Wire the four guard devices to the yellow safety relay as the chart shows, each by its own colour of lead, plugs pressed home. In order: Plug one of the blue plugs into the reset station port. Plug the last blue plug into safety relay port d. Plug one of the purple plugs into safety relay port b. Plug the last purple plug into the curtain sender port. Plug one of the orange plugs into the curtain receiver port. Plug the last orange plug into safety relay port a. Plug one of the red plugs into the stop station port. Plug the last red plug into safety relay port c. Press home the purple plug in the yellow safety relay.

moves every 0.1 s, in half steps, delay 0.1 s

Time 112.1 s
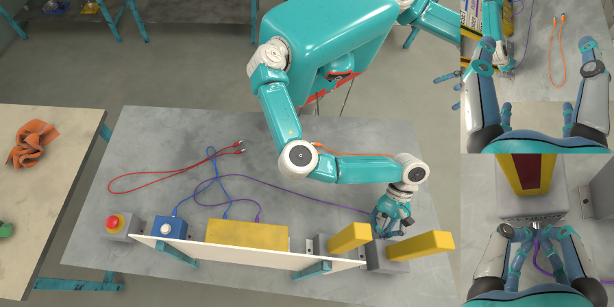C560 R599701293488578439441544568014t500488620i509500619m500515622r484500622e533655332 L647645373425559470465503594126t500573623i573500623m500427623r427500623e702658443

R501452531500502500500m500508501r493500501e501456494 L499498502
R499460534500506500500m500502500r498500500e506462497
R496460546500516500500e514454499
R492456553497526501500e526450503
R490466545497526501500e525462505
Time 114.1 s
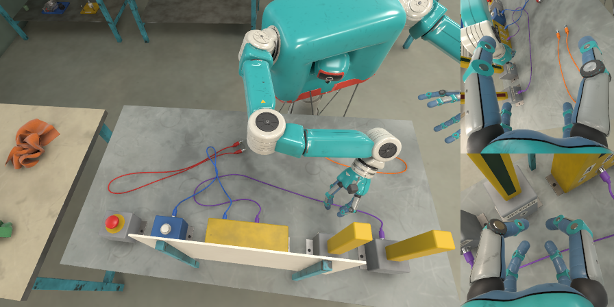C560 R562685307460576449478546586036t500476623i525500623m500525623r475500623e512638344 L626645356420559491491504600126t500573623i573500623m500427623r427500623e698658411

R505494503 L502496504
R501492505
hold
hold
R503502527e504488500 B500500499
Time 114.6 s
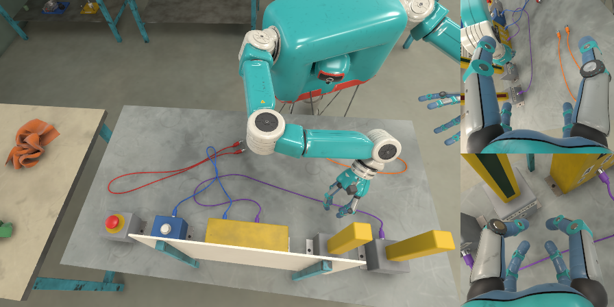C560 R562685307460576449478546586036t500476623i525500623m500525623r475500623e512638344 L627645355420559491491503600126t500573623i573500623m500427623r427500623e698658409

R504506560500504500500e506470501
R506512586501516498500e524460502
R507514608501532498500e543456506 L499498502e500504500
R509510609501544498500e558456511 L498494503
R509508600503550499500e559458513
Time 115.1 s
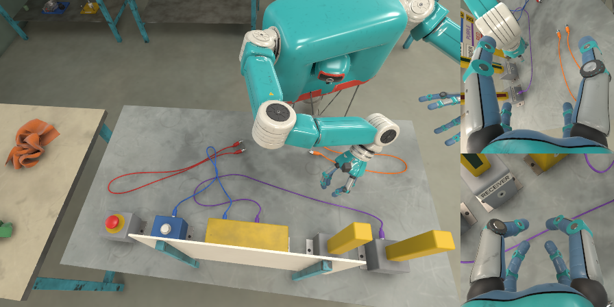C560 R564688326453577456492546589036t500476623i525500623m500525623r475500623e517631344 L627645355420559491491504600126t500573623i573500623m500427623r427500623e698658409

R507510592503554499500e552468514
R507508587501556498500e549476515
R507510585501556498500e542476515
R508510583502556497500e535472516
R509514581502556497500e532474516
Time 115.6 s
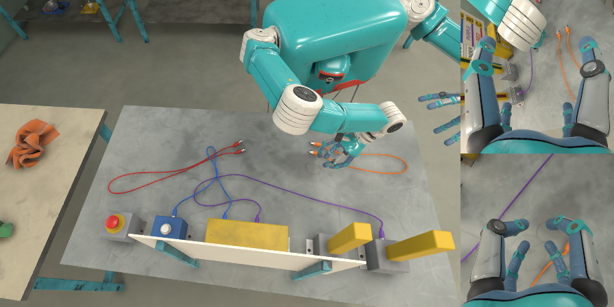C560 R565691351439577484536545582036t500476623i525500623m500525623r475500623e530622348 L626645355420559491492503600126t500573623i573500623m500427623r427500623e698658409

R509518581502554497500e532478516 L501498503
R508528586501552498500e527486513
R507536585501548498500
R505542567501532498500
R504538546501514498500
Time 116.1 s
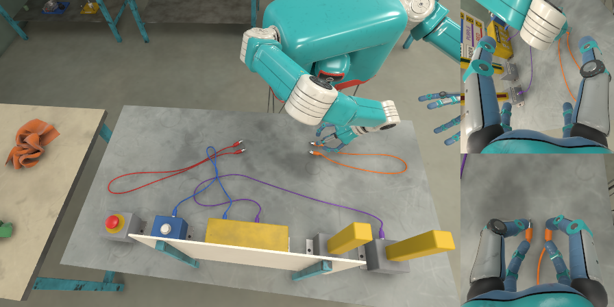C560 R567699373440579513570544557036t500476623i525500623m500525623r475500623e538618352 L626645355420559491492504600126t500573623i573500623m500427623r427500623e698658409

R502522524
R499506509
hold
hold
hold
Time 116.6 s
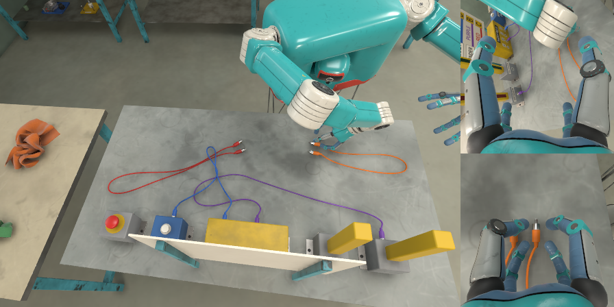C560 R567703377440579515572543555036t500476623i525500623m500525623r475500623e540622352 L626645355420559491492504600126t500573623i573500623m500427623r427500623e698658409

hold
R496506500
R491518499500498500500
R493522500
R497518501
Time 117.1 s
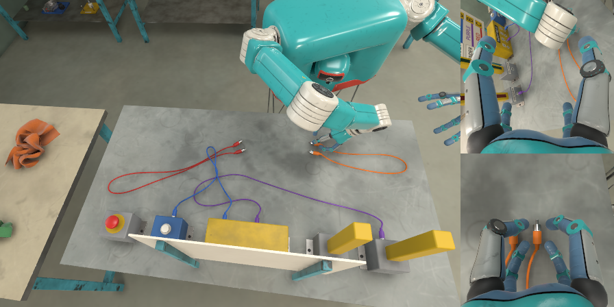C560 R566706377440579515571543555036t500476623i525500623m500525623r475500623e539623351 L626645355420559491492504600126t500573623i573500623m500427623r427500623e698658409

R501512503
R501510503t500504500i496500500m500496500r504500500
R499506502t500505500m500495500r505500500
R499502502t500504500i496500500
R499502502t500503499i495500499m500495499r505500499
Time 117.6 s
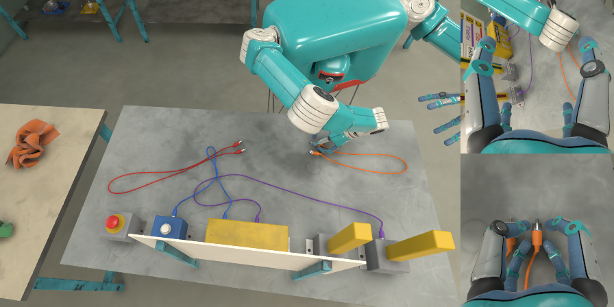C560 R566710377440579515571543556027t500480623i522500623m500521623r479500623e540626351 L626645355420559491492504600126t500573623i573500623m500427623r427500623e698658409

Rt500509496i486500495m500487495r513500495
Rt500500501i499500500m500500501r500500501
Rt500501501i499500501m500503501r497500501
Rt500501502i500500502
Rt500504501
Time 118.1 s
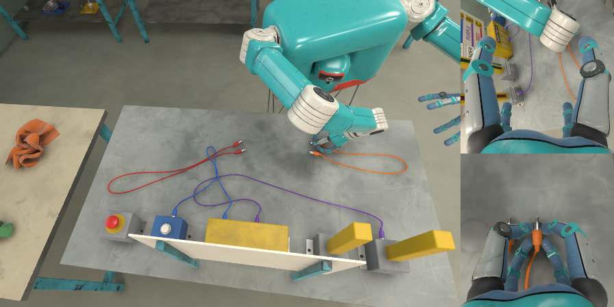C560 R566710377440579515571543556022t500483623i517500622m500518622r482500622e541626351 L626645355420559491492504600126t500573623i573500623m500427623r427500623e698658409

Rt500501500i501500500m500500501r500500501
Rt500506496i491500495m500489496r511500496
Rt500514490i479500486m500477487r523500487
Rt500521485i470500477m500468477r532500476
R499498502i476500480m500468475r532500474
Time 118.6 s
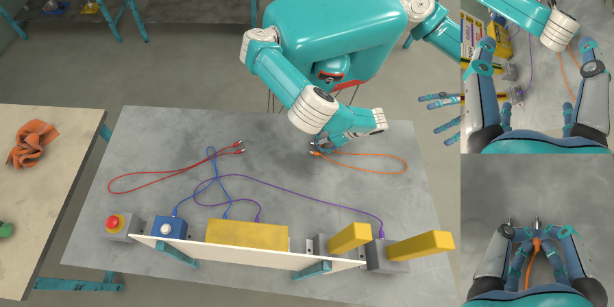C560 R566710377440579515571543556008t500493618i506500617m500515621r484500622e541626351 L626645355420559491492503600126t500573623i573500623m500427623r427500623e698658409

Rt500515489i477500481m500468474r534500472
Rr535500472
Rt500515489i477500481m500468474r535500471
hold
Rm500469474
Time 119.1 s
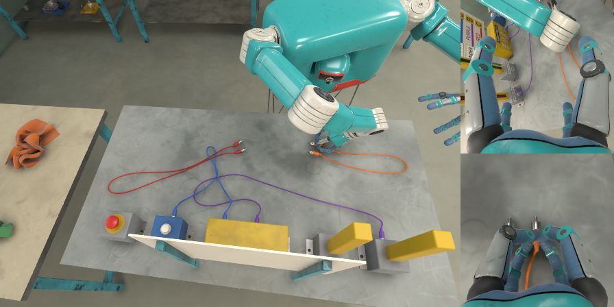C560 R566710377440579515571543556005t500495617i505500616m500513621r484500622e541626351 L626645355420559491492504600126t500573623i573500623m500427623r427500623e698658409

R498494499500498500500r535500472
R499474495502494497500t500514489m500469475
R497452489505486491500r534500472
R496442475510472483500m500470475
R492446461513460477500i478500482m500470476r534500473
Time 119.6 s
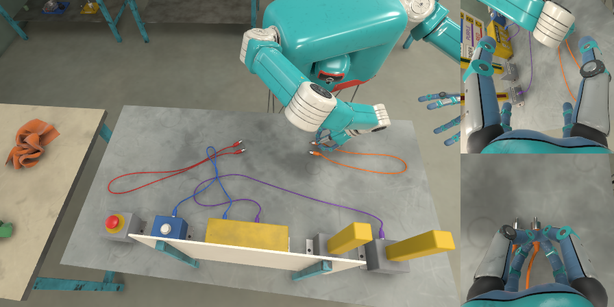C560 R566704375443581513568539562005t500495617i505500616m500513621r484500622e538623351 L626645355420559491492504600126t500573623i573500623m500427623r427500623e698658409

R493458452515454474500
R492468449513450473500
R493476448509450473500
R493480448505450475500
R494484446502448476500t500513490
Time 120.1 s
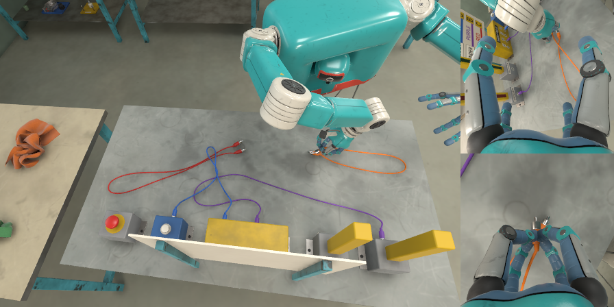C560 R564696361461592501541516590005t500495617i505500616m500513621r484500622e522616348 L626645355420559491492504600126t500573623i573500623m500427623r427500623e698658409

R495488441500446477500
R494490439494448478500
R495492437489448482500
R496494435483448486500
R495496433479448488500
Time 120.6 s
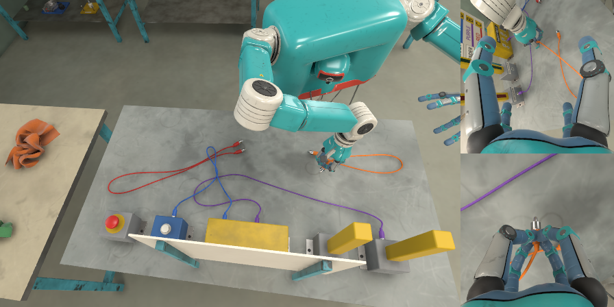C560 R564694342485597481492518598005t500495617i505500617m500513621r484500622e504615348 L626645355420559491492504600126t500573623i573500623m500427623r427500623e698658409

R495498428476450493500
R496502424472452500500
R497506422468458507500e493502500
R496510419464462514500r533500474e504506498
R498516416463466520500e522512494
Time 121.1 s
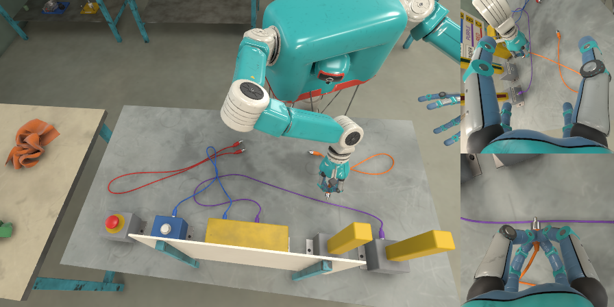C560 R563696323497590456456538581005t500495617i505500617m500513621r484500622e499616348 L626645355420559491492504600126t500573623i573500623m500427623r427500623e698658409

R498524416467472525500e533520491
R497524429477484519500i479500483e526522492
R495522449487492511500e517520494
R496512475493496505500e511510497
R499502495e505506499
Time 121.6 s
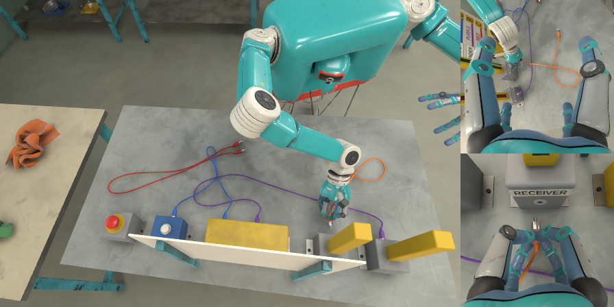C560 R562702304493578438436544562005t500495617i505500617m500513621r484500622e505620346 L626645355420559491492504600126t500573623i573500623m500427623r427500623e698658409

hold
R499496502
hold
R497498498498502499500
R494498494497504501500
R493498492496504500500
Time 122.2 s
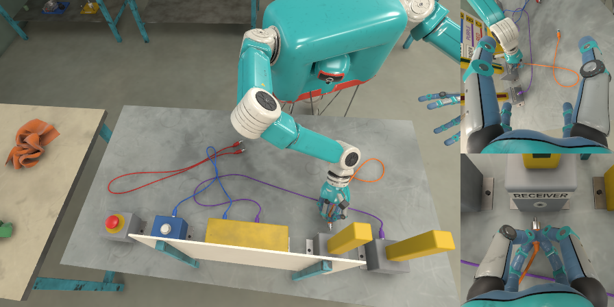C560 R562702303493577436436545562005t500495617i505500617m500513621r484500622e505621346 L626645355420559491492504600126t500573623i573500623m500427623r427500623e698658408

R495498493496504500500
R495500493496504500500
R495500493497504501500
R495498493497504501500
R495496493
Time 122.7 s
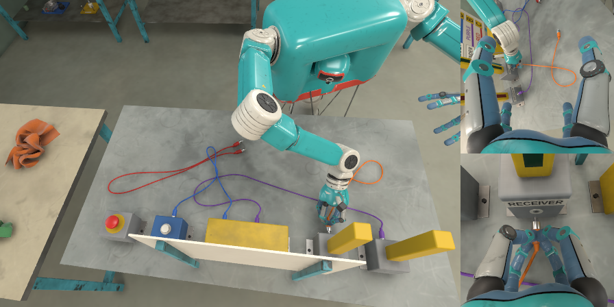C560 R561703301490575434438547563005t500495617i505500617m500513621r484500622e506622346 L626645355420559491492504600126t500573623i573500623m500427623r427500623e698658408

R498496492
R499498490
R499498490
R499498490
R497498489
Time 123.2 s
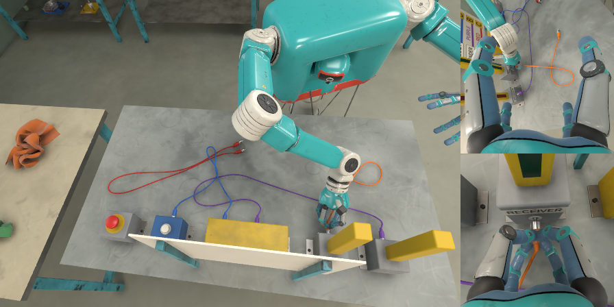C560 R560703298490574434439547563005t500495617i505500617m500513620r484500622e506623346 L626645355420559491492504600126t500573623i573500623m500427623r427500623e698658408

R496496486
R496496484
R497496482
R497496477
R496496479
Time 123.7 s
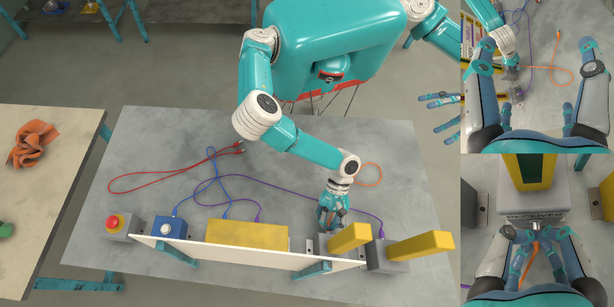C560 R560703297490575434439547563005t500495617i505500617m500513620r484500622e506623345 L626645356420559491492504600126t500573623i573500623m500427623r427500623e698658409

R497496477i479500482
R497496473
R499500497500500500500r534500474
R500498500498500499500 L500500496
R500498496
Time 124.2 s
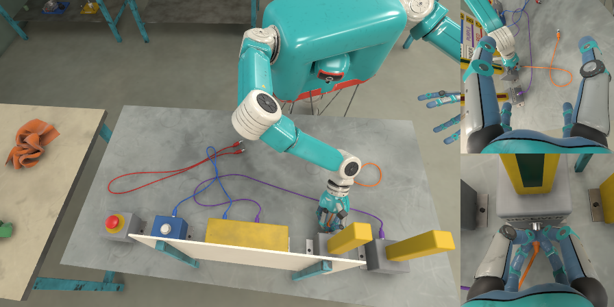C560 R560703297490575435438546564005t500495617i505500616m500513620r484500622e506623345 L626645355420559491492504600126t500573623i573500623m500427623r427500623e698658409

hold
hold
hold
R501496503497500501500i478500482r534500473
R501496505
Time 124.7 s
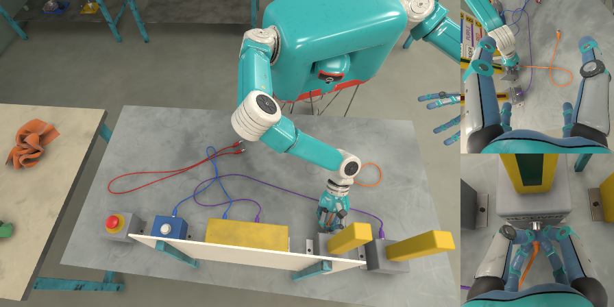C560 R560703297490575435439547563005t500495617i505500616m500513620r484500622e506623345 L626645355420559491492504600126t500573623i573500623m500427623r427500623e698659409

R501496505
hold
hold
R500496507t500511492i481500485m500473479r531500477
R501494510t500501499i494500496m500485491r519500489
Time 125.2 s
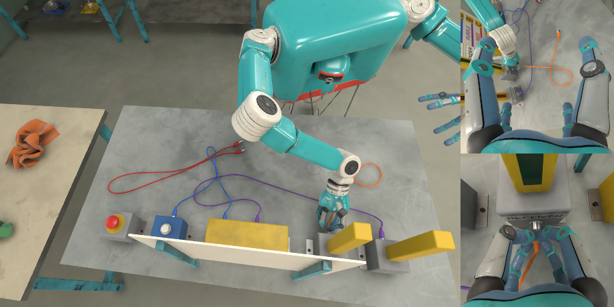C560 R560703297489574434438547563005t500495617i505500617m500513620r484500622e506623345 L626645355420559491492503600126t500573623i573500623m500427623r427500623e698658409

R502486513t500488504i511500504m500503500r501500499
R502476520t500485505i516500506m500508502r495500501
R505460528t500484505i519500506m500513503r491500501
R503448532
R502460540500502500500t500495501m500506501r495500501
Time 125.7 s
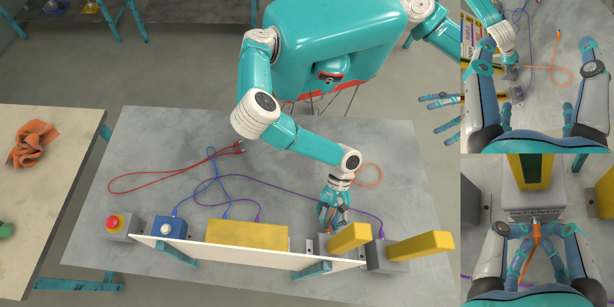C560 R561698300490574434438547563025t500480622i517500622m500519622r480500623e505620346 L626645355420559491492504600126t500573623i573500623m500427623r427500623e698658409

R503476555500508500500r499500500e506476506
R506484573503524499500e530482504
R507486585503540499500
R507488580503552499500
R505492567503556499500
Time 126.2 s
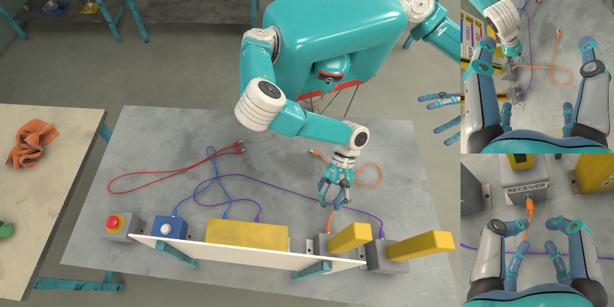C560 R562692316480575437450547573036t500476623i525500623m500525623r475500623e509615347 L626645355420559491492504600126t500573623i573500623m500427623r427500623e698659408

R504494560503556499500
R504494558503556499500
R504496553503556499500e545504505
R503500550503556499500e547490511
R504498549501556498500e545482514
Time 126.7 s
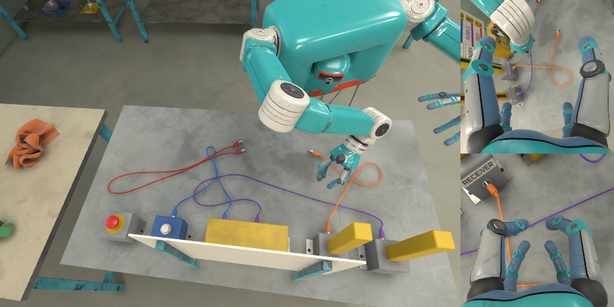C560 R562691332452576457493546589036t500476623i525500623m500525623r475500623e523617348 L626645355420559491492504600126t500573623i573500623m500427623r427500623e698658408

R503500548501556498500e539488513
R503502548501556498500e524500507
R503504548502556497500
R503504548502556497500e507508500
R502504549501556498500e511496504
